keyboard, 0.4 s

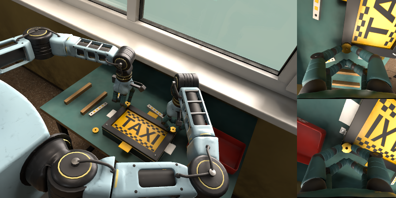R 164 653 499, 0 100 0, -99 0 11, 18, tips 19 -16 129, 19 18 130, -19 5 125, -19 -5 125. L -43 653 610, 0 100 1, -40 0 -92, 18, tips 19 17 130, 19 -17 130, -19 -5 126, -19 5 125. Base. Camera 731, 7 72 69, 100 -10 0

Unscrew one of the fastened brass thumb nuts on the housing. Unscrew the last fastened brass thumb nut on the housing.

R> a14 s8 q50 x15 thumb 0 -4 3 index 0 5 5 middle 0 4 4 ring 0 -4 5 L> d3 s15 q50 x15 thumb 0 3 2 index 0 -4 5 middle 0 -3 3 ring 0 4 4
